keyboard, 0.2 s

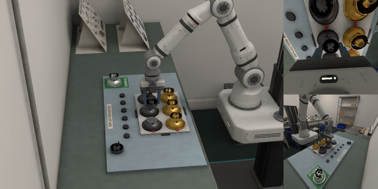R 48 1083 1608, 0 100 0, 100 0 10, 55. Base. Camera 1166, 0 54 84, 100 0 0

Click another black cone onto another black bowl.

> a1 f4 x11
